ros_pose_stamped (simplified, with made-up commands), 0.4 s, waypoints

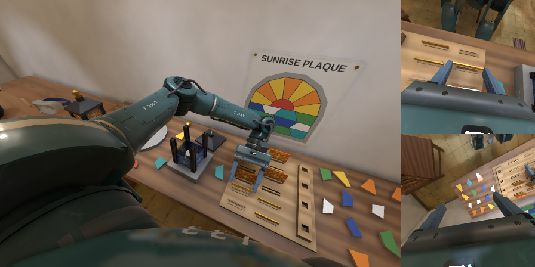R 373 -303 393, 0 0 -100, 0 100 0, 110. L 393 111 46, -70 -16 -70, -22 98 -1, 70. Base. Head 39 42. Camera 94 53 519, 57 46 -68, 63 -78 0
right_pose: {position: {x: 0.3727, y: -0.3034, z: 0.3928}, orientation: {x: 0.000, y: 1.000, z: 0.000, w: 0.000}}
right_gripper: {position: 0.1100}
left_pose: {position: {x: 0.3930, y: 0.1105, z: 0.0459}, orientation: {x: 0.099, y: -0.915, z: 0.045, w: 0.387}}
left_gripper: {position: 0.0699}
base: {forward: 0.0000, left: 0.0000, turn_left: 0.000}
head: {pan: 0.682, tilt: 0.741}

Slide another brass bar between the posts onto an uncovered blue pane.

right_pose: {position: {x: 0.3727, y: -0.3035, z: 0.3928}, orientation: {x: 0.000, y: 1.000, z: 0.000, w: 0.000}}
left_pose: {position: {x: 0.3930, y: 0.1111, z: 0.0388}, orientation: {x: 0.100, y: -0.916, z: 0.044, w: 0.386}}
left_gripper: {position: 0.0665}
base: {forward: 0.0000, left: -0.0002, turn_left: 0.000}
